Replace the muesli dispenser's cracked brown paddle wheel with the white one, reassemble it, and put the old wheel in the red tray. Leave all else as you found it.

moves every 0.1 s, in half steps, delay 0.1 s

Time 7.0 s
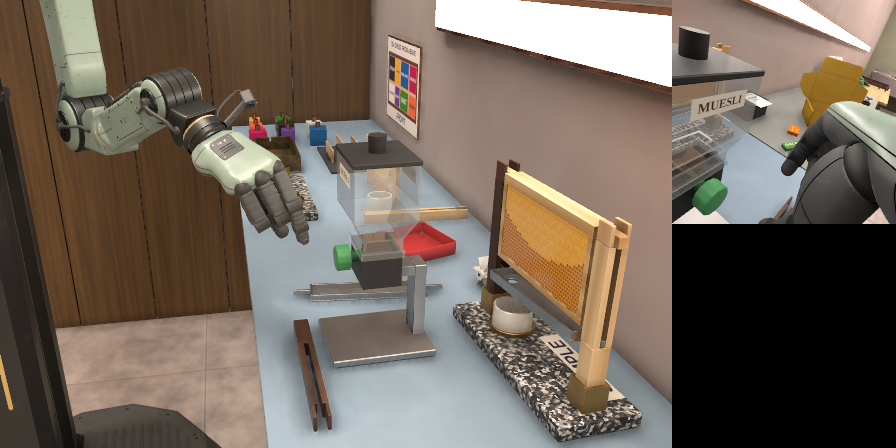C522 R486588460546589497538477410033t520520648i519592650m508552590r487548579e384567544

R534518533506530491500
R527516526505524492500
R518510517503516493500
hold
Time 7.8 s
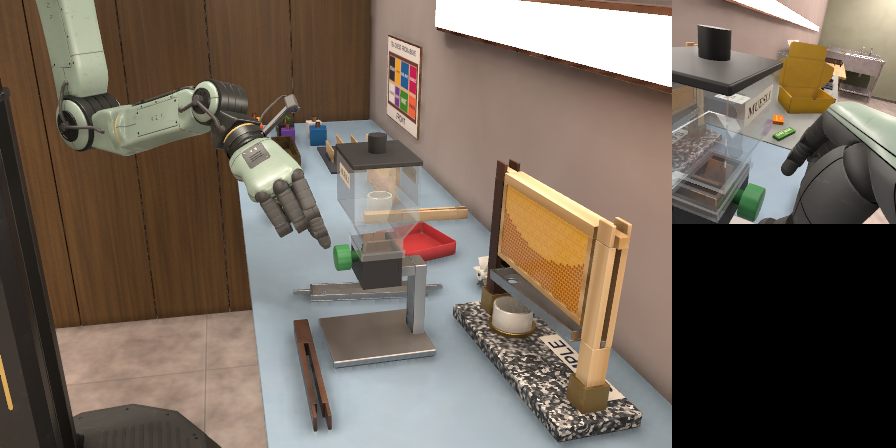C522 R492592466550586491519479404033t520520648i519592650m508552590r487548579e384567546

R512516500
R521528499501498502500
R525532499
R525528499t500502500i500499500
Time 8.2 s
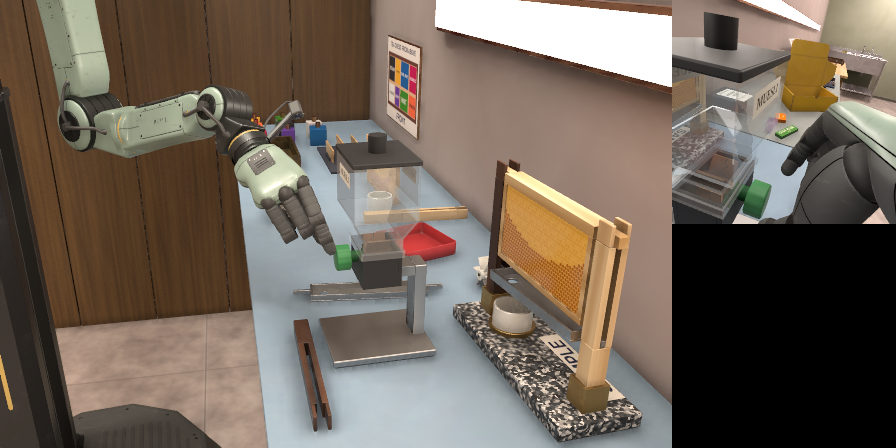C522 R495596466549587492520480404033t520520648i519592650m508552590r487548579e386567544

R522522501t500506500i500495500
R519516500t500509500i501492500
R512508500t500510500i501490500
Rt500510500i501489500
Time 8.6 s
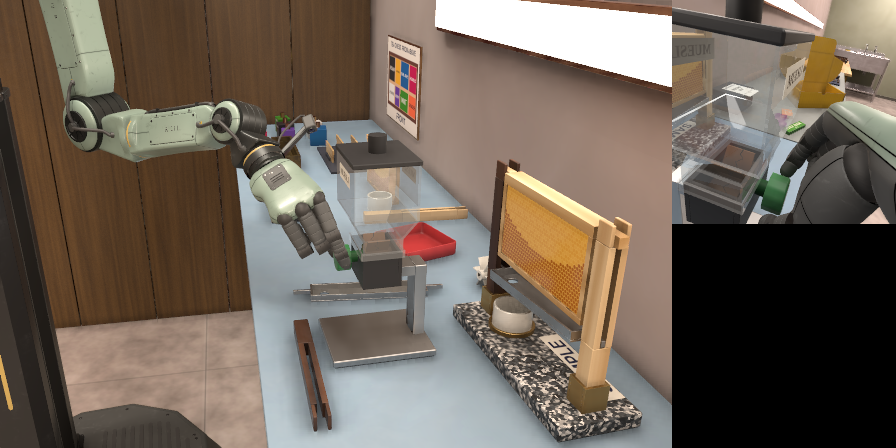C522 R500600466549587492520479404022t520528648i520586650m508552589r487548579e389567543

Rt500501500i500498500
Rt501508498i501491498m500500497r500501498
Rt501517495i502483495m500500496r500500496
Rt502520494i503480494m500500496
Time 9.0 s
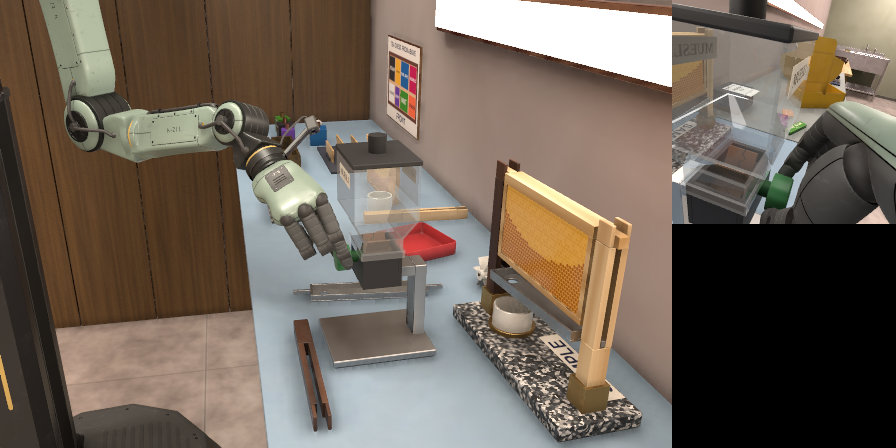C522 R500600466550586492520479404017t520531648i520582650m508552588r487549578e389567543

Rt502522494i504478494m500500496r500500497
R492500498m500500496r500500497
R485500498m500500496r500500497
R482500497t501522494m500500496r500501497
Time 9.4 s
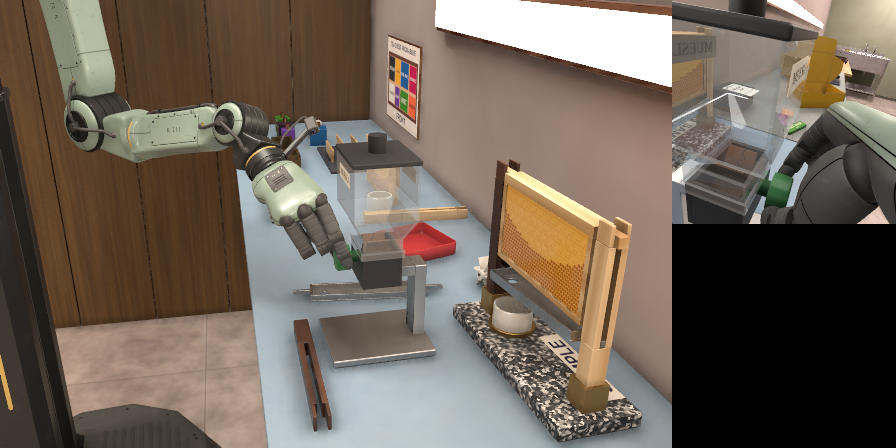C522 R499601465550586492520479404016t521532648i522581650m508553582r487549574e388567544

R479498496i502478493m500500496r500501497
hold
R492500498m500501497r500501497
hold
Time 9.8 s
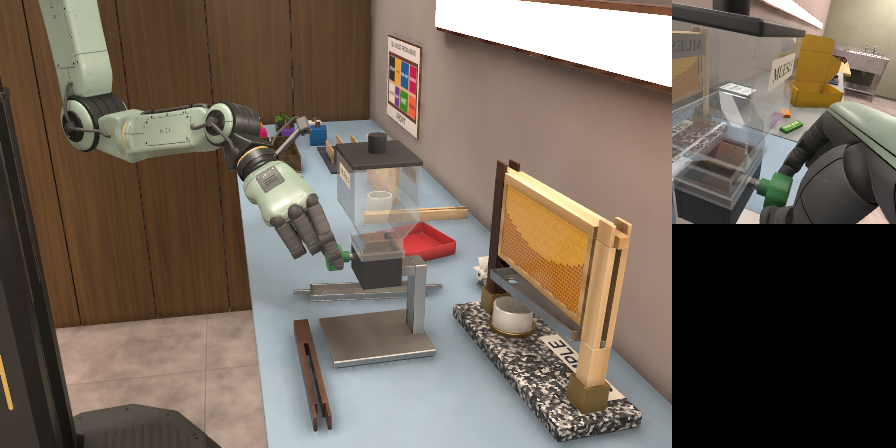C522 R497600465550586492520479404016t521532648i520581650m508553578r487550570e387567544

R497500499
R496500500r499502499
R485500498
R471500494
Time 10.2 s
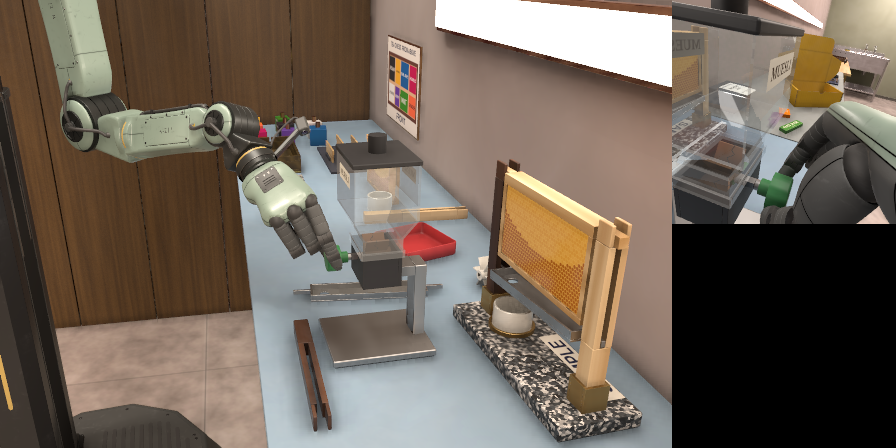C522 R496601465550586492520479404017t521532648i520581650m508554576r486552568e386567545

R464498491
R463498492
R463500492
R464500491
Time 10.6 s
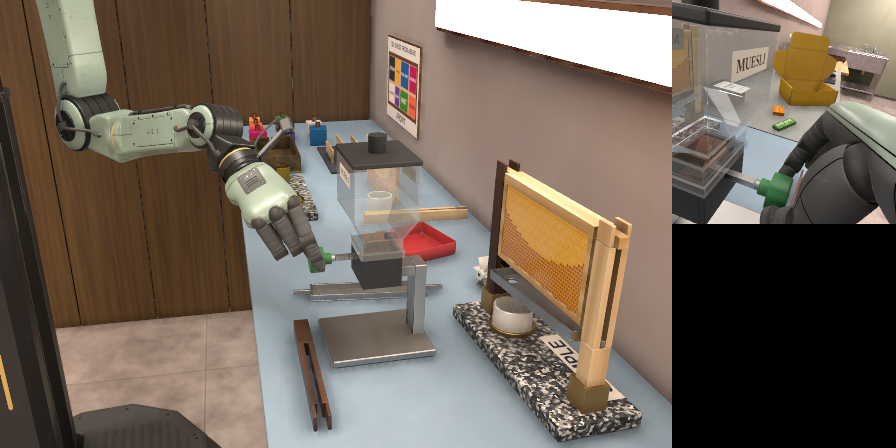C522 R488600463550586492520479404017t521532648i520581650m508554576r486552568e382568547

R463500492
R464502494
R476510496
R489528497503500501500
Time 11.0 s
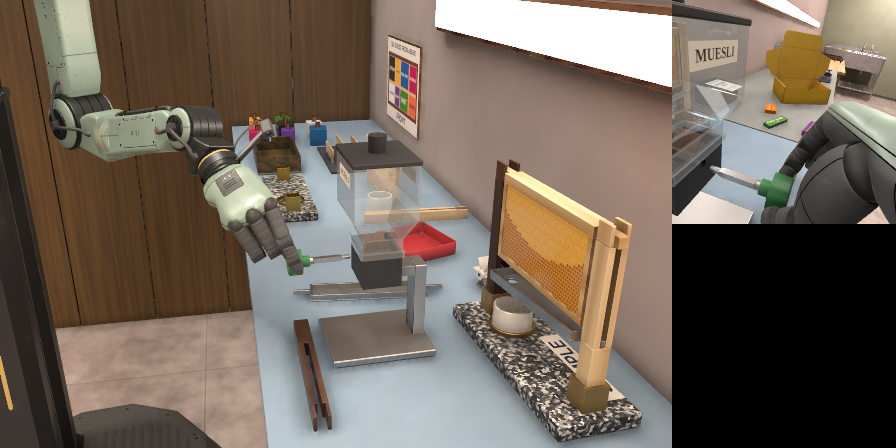C522 R481602462550586492520479404017t520532648i520581650m508554576r486552568e378568550

R496552498505500501500
R501570497505502501500
R510574501505502501500
R521566504505500501500
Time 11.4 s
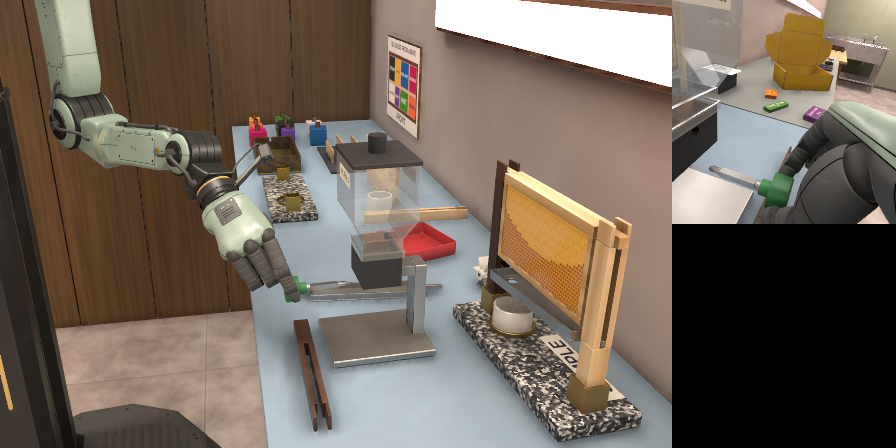C522 R482616462549587495520484403017t520532648i520581650m508554576r486552568e379568549

R539548507505500501500
R557532512505500501500
R561522512505500501500
R556516511504500500500
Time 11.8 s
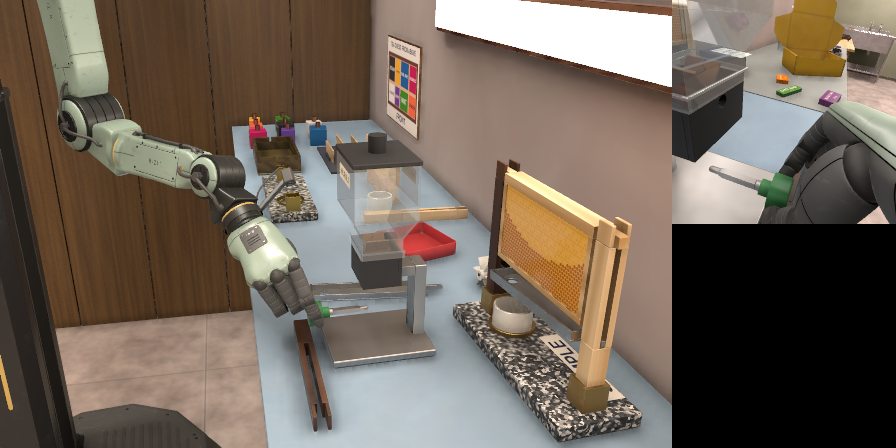C522 R493624464548588499520488403017t520532648i520581650m508554576r486552568e387567543

R537518508503500501500
R518520506
R507514503
hold
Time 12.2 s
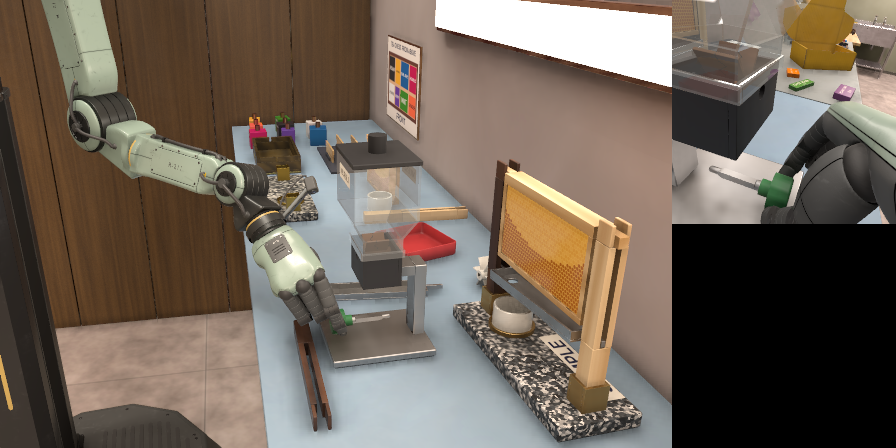C522 R498628465548588500520489403017t520532648i520581650m508554576r486552568e391566541

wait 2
R498502501
R500506500
R500508500
R500508500
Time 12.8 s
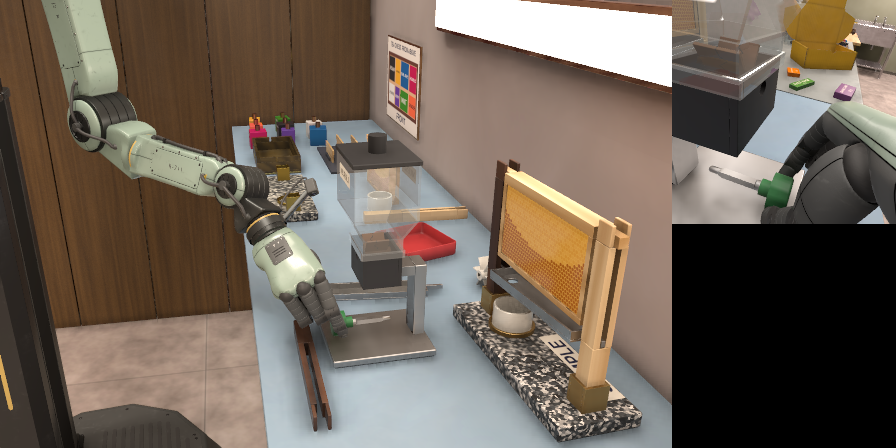C522 R499629465548588500520489403017t520532648i520581650m508554576r486552568e392566541

hold
hold
hold
hold
